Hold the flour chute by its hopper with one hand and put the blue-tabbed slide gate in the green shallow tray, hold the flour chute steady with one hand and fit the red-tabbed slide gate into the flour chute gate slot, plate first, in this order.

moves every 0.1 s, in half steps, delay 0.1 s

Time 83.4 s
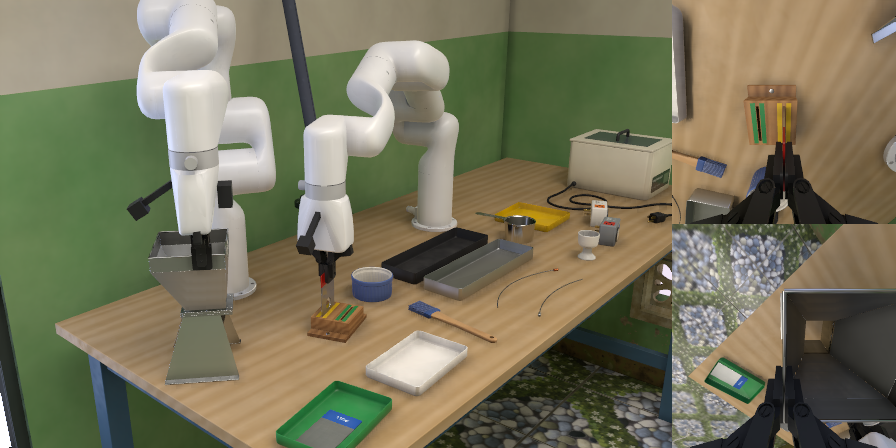C520 R443606512500600500489500599001e430521615 L492634561500600500407500537001e535550657

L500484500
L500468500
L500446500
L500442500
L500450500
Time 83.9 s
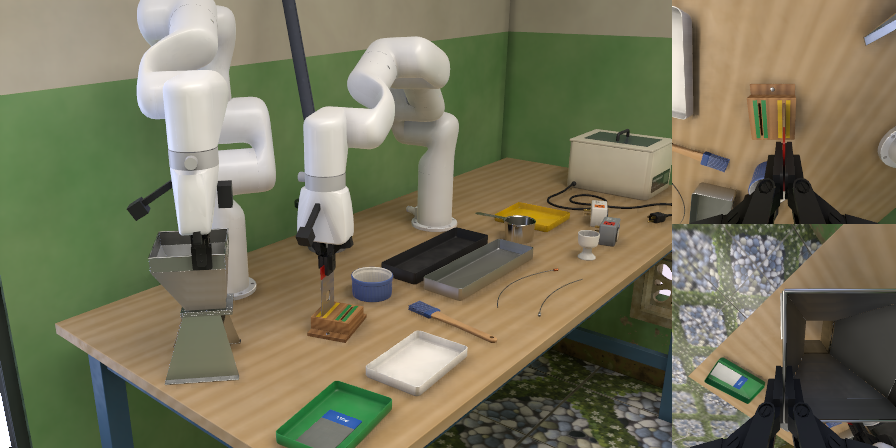C520 R443606512500600500489500599001e430521615 L492626561500600500407500537001e536548658

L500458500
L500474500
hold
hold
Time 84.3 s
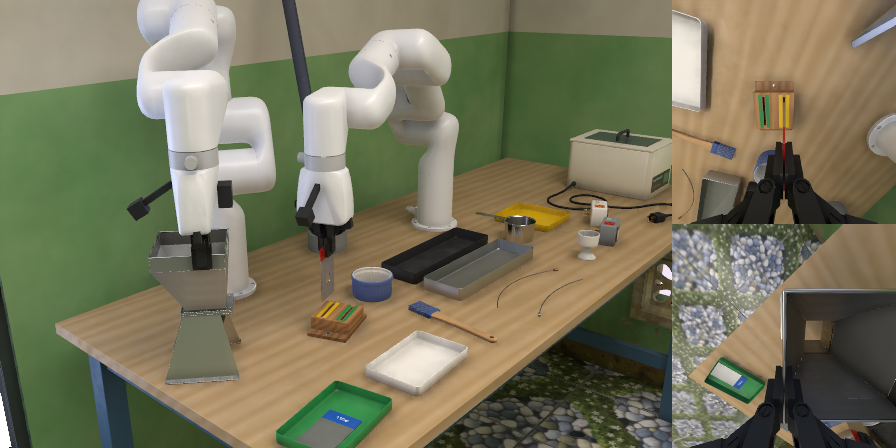C520 R443606512500600500489500599001e430521615 L492620561500600500407500537001e536548658

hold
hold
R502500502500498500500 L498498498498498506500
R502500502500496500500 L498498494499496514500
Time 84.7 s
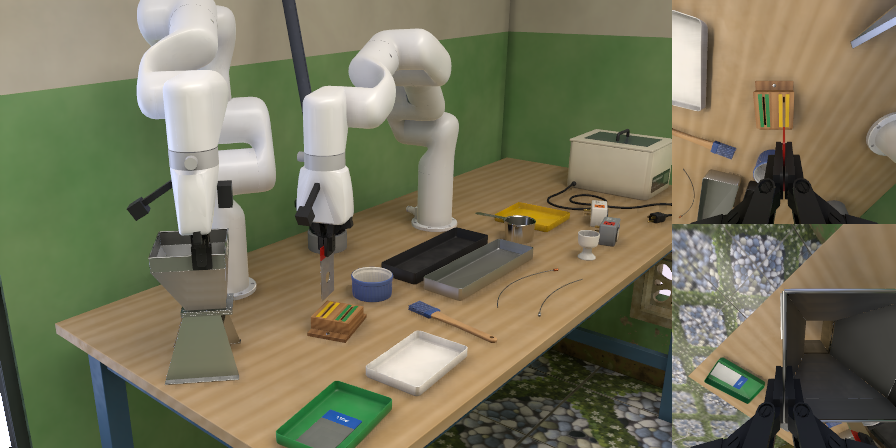C520 R443606512500600500488500599001e430521615 L492621561499600500407499537001e536547659

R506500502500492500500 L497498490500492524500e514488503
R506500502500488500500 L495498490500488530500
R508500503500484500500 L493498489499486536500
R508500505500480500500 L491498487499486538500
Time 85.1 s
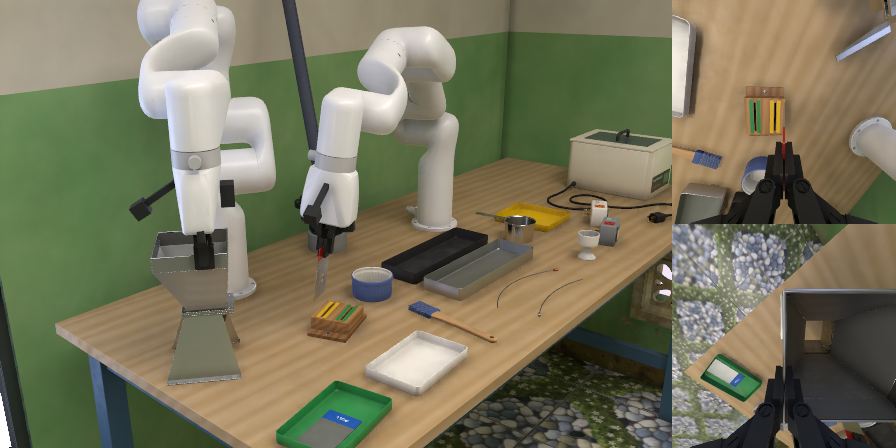C520 R445606512500600500480500598002e429521615 L491620559477597499407478529001e540545659

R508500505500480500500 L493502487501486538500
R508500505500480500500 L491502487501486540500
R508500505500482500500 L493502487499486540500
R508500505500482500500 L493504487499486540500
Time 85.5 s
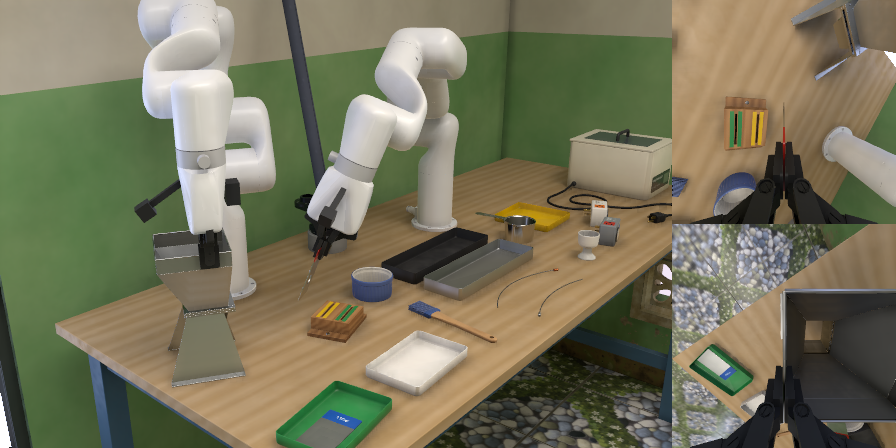C520 R446606513500600500469500595001e429521616 L489621557455589497412457522001e546543659

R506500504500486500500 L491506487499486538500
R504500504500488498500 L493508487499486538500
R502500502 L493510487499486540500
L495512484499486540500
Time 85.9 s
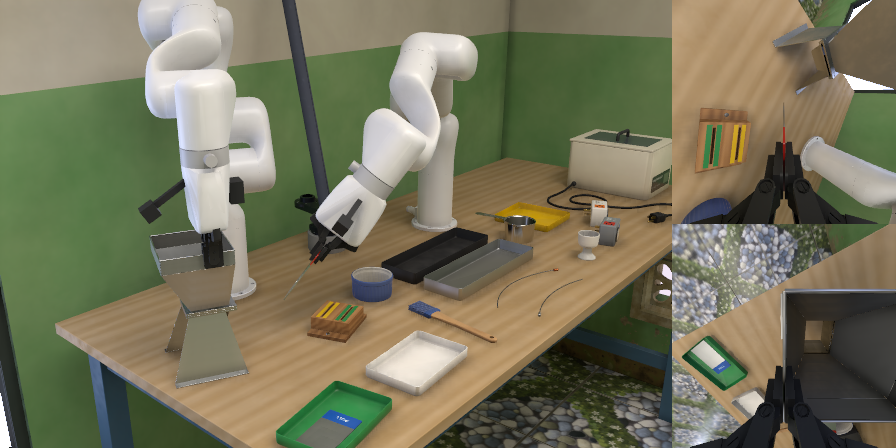C520 R447606514500600500462500592001e428521617 L487622554432572490427433513001e552543657

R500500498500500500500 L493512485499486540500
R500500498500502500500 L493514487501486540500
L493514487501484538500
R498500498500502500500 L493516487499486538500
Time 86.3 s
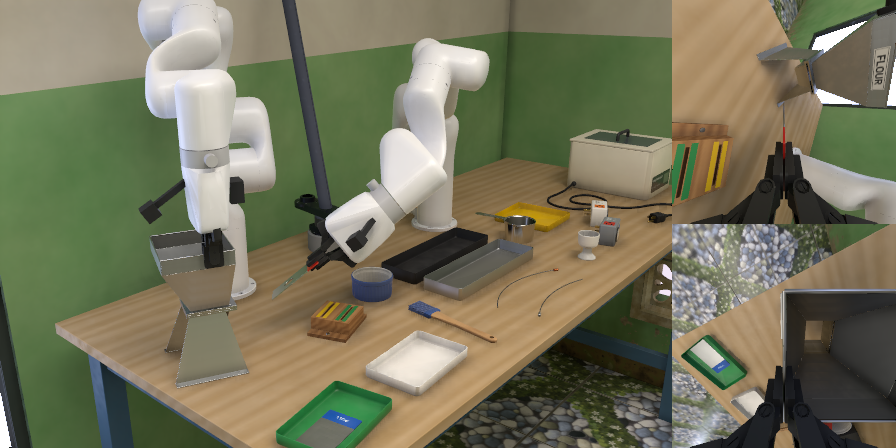C520 R447606514500600500462500593001e428521617 L486625551417552483446416506001e558546653

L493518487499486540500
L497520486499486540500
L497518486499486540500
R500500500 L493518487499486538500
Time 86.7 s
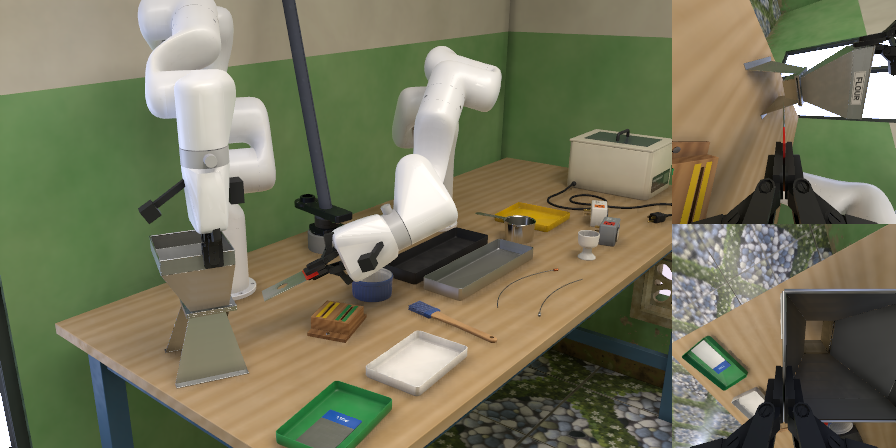C520 R447606514500600500463500593001e428521617 L485628549408531476467406503001e564553648

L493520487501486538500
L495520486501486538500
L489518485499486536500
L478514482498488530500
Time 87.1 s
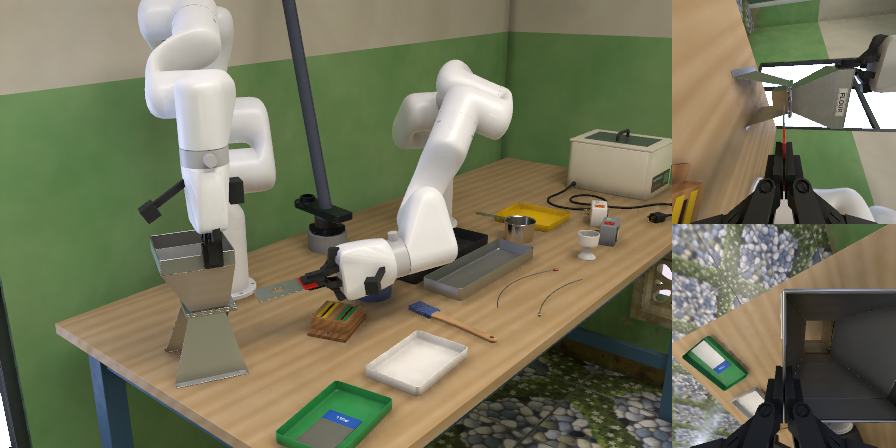C520 R447606514500600500463500593001e428521617 L483633545406505466494400500001e570562643

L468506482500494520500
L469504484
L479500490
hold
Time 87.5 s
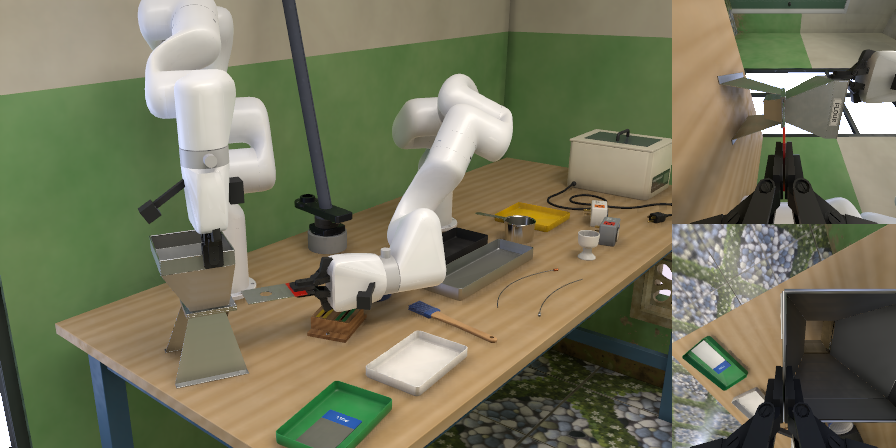C520 R447606514500600500463500593001e428521617 L478633543407500464500400500001e568569640

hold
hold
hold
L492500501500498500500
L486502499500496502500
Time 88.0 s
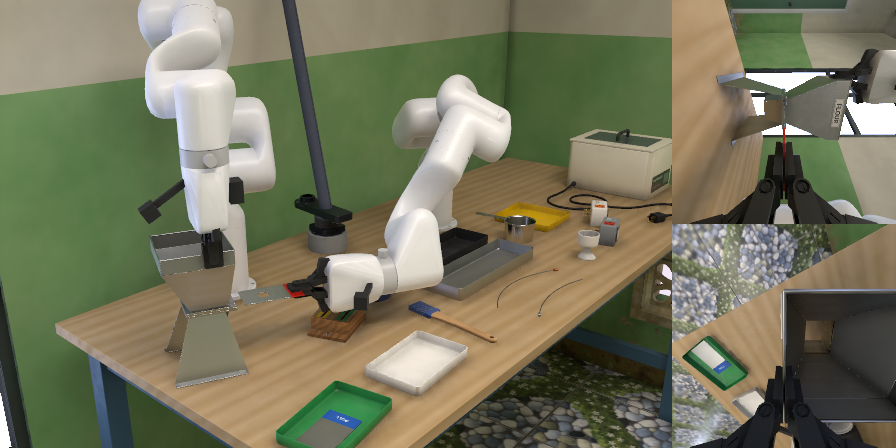C520 R447606514500600500463500593001e428521617 L478633543407500464500400500001e568569640

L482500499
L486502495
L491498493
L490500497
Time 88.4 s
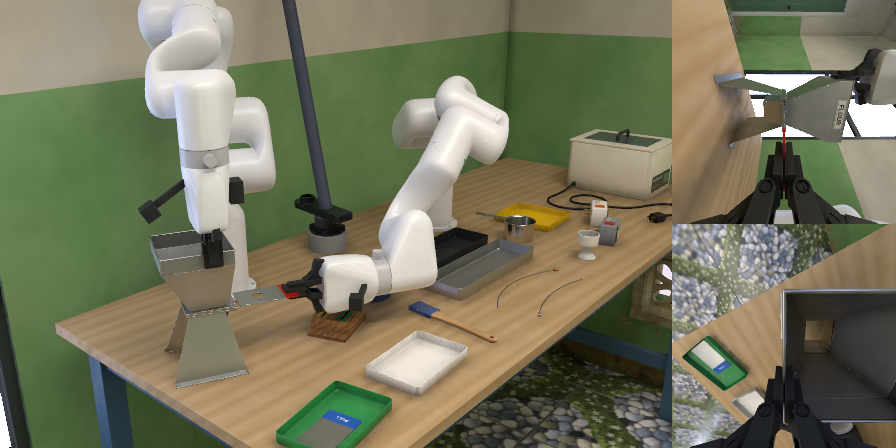C520 R447606514500600500463500593001e428521617 L475633542407499463501400500001e566570640

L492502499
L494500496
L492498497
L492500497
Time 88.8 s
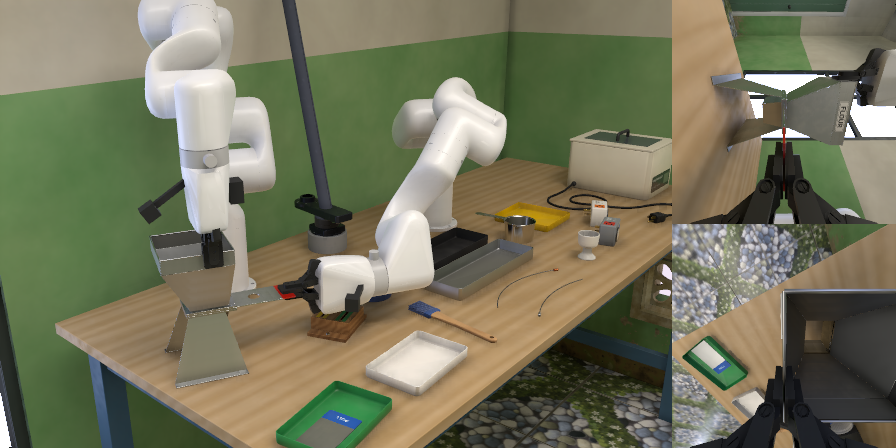C520 R447606514500600500463500593001e428521617 L473634541407499463501400500001e565571639

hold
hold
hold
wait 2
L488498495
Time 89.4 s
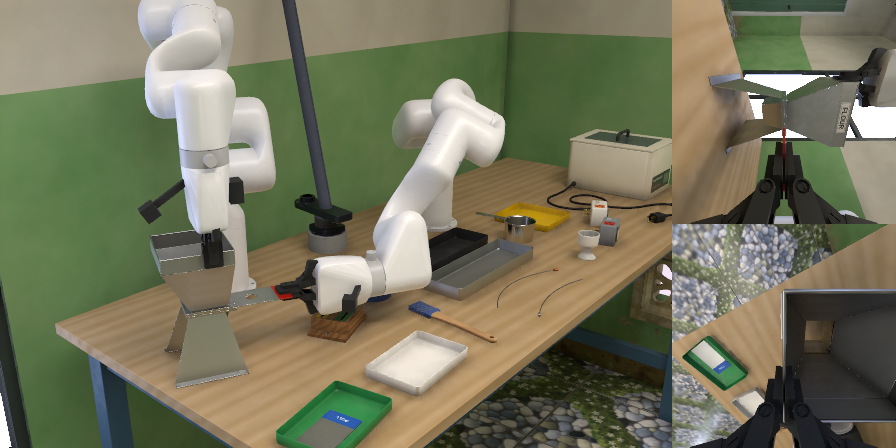C520 R447606514500600500463500593001e428521617 L473634541407499462501400500001e565571639

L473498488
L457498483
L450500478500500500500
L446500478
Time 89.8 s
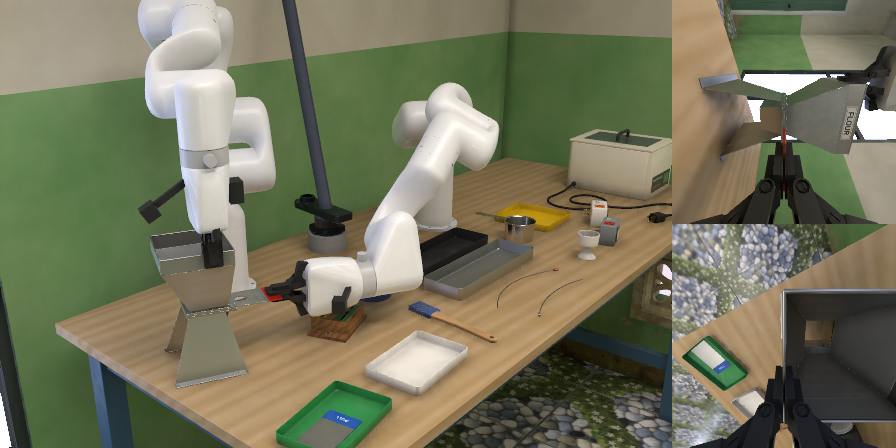C520 R447606514500600500463500593001e428521617 L465634538407499463501400500001e560575638

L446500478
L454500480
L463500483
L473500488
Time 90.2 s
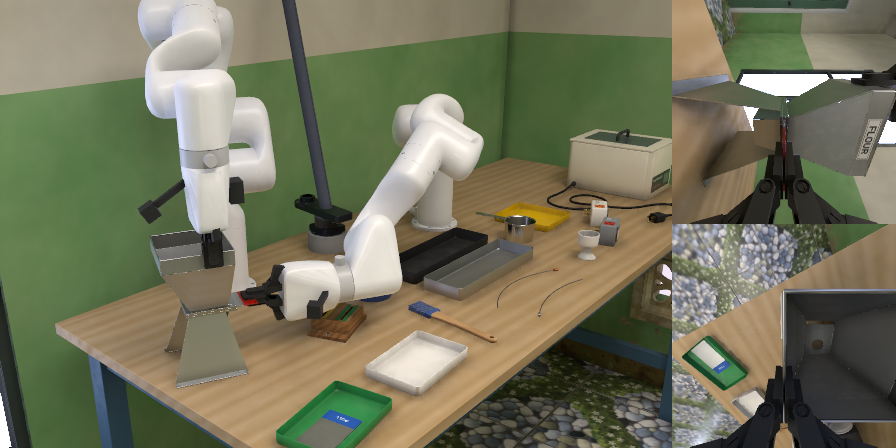C520 R447606514500600500463500593001e428521617 L455634534407499463501400500001e552582637

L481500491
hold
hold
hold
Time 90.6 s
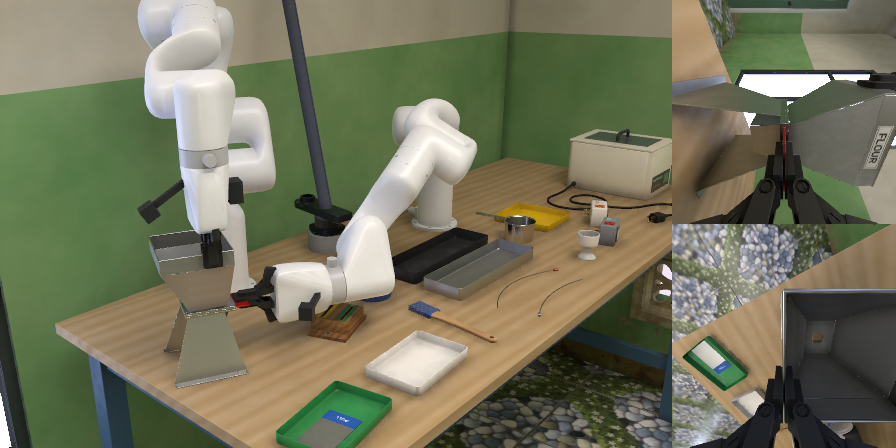C520 R447606514500600500463500593001e428521617 L454634533407499463501400500001e550583637

hold
hold
R502500502500500500519 L494500498500500500519
hold
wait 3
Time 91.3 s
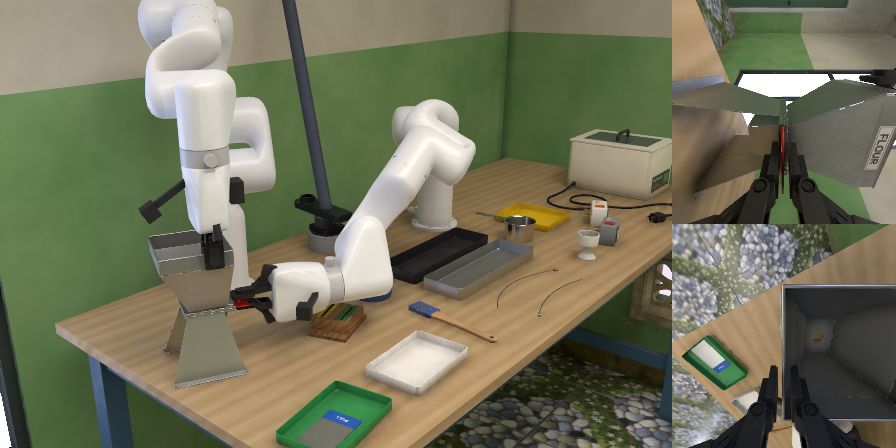C520 R447606514500600500463500593025e428521617 L453634533407499463501400500022e549584637

hold
R500492500 L506500504
R500476500 L521500510
R500456500 L537496515
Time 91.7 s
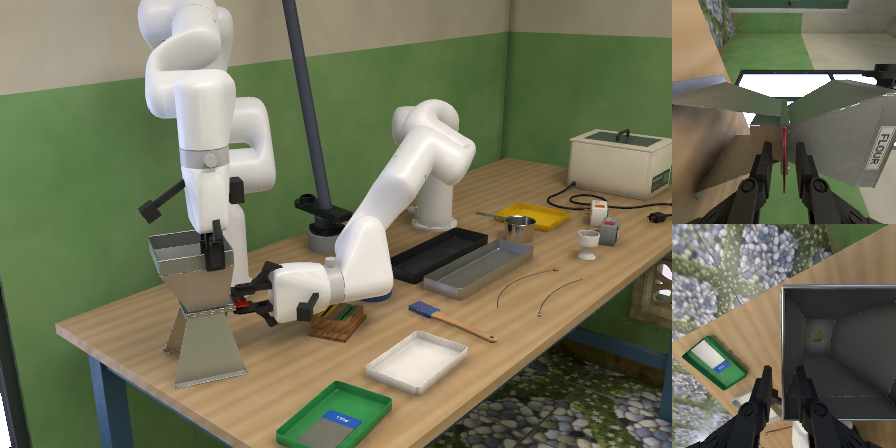C520 R447605514500600500463500593025e428521617 L455634534407499463501400500025e551582637

R500444500 L554492520e541454505
R500432500 L560480525
R500420500 L564470527
R500414500 L556464522
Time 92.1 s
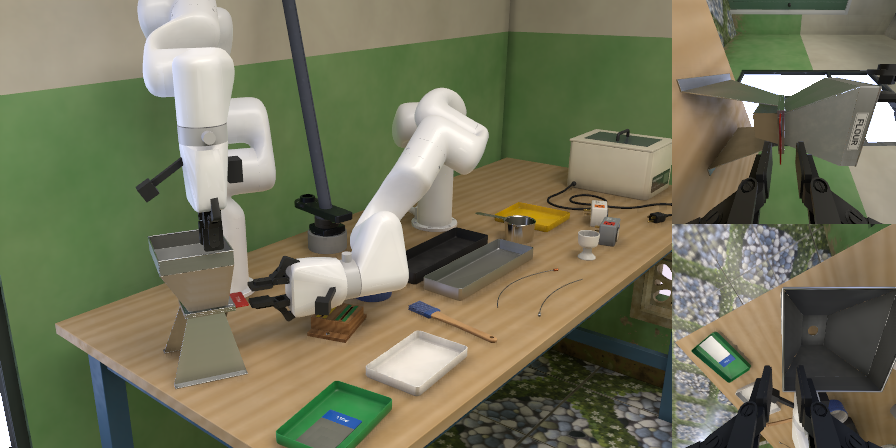C520 R447592514500600499463501593025e428522619 L466631538407499462501400500025e560572639

R500412500502500500500 L539468517
R500422500 L521482512
R500442500 L512494505
R500468500
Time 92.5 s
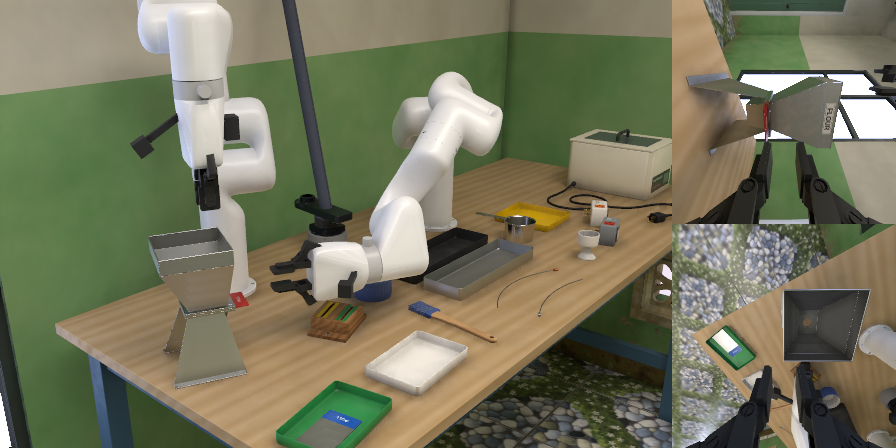C520 R447576514500600500463501593025e428522619 L472626541407499463501400500025e564566641

hold
R502496500
hold
hold
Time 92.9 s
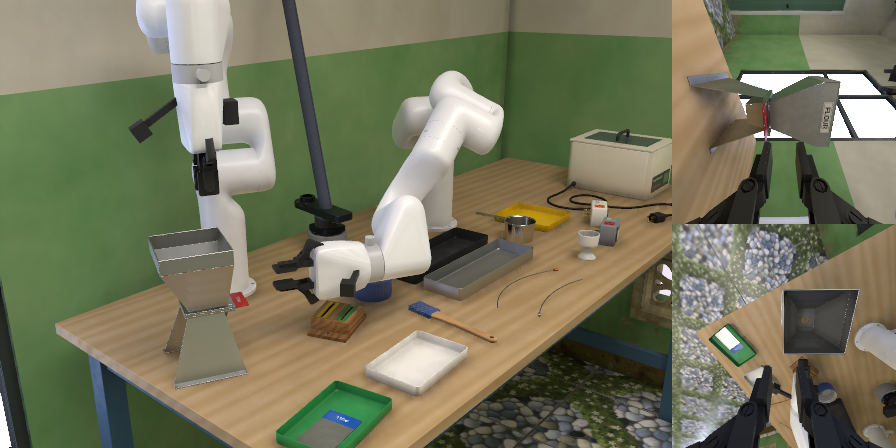C520 R447575514500600500463500593025e428522618 L472626541407499463501400500025e564566641

hold
hold
hold
hold
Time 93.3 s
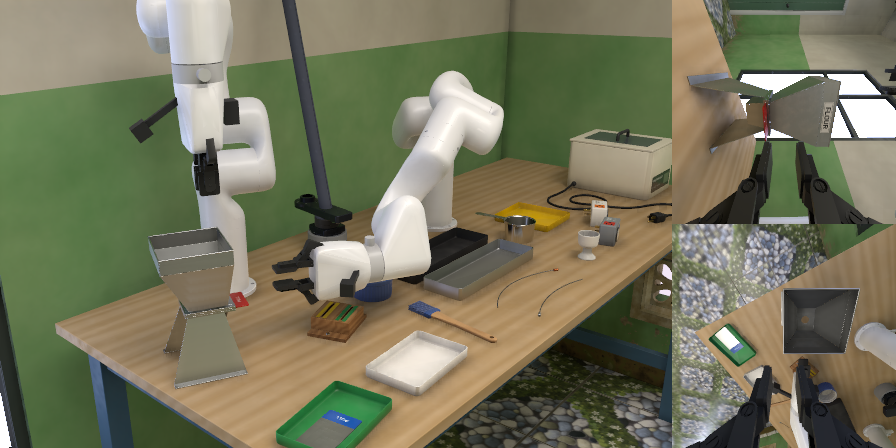C520 R447575514500600500463500593025e428522618 L472626541407499463501400500025e564566641

hold
hold
hold
hold
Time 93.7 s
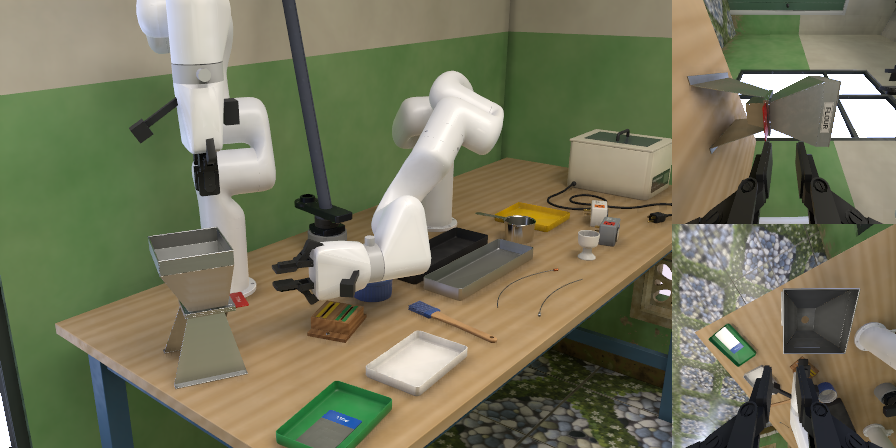C520 R447575514500600500463500593025e428522618 L472626541407499463501400500025e564566641

done
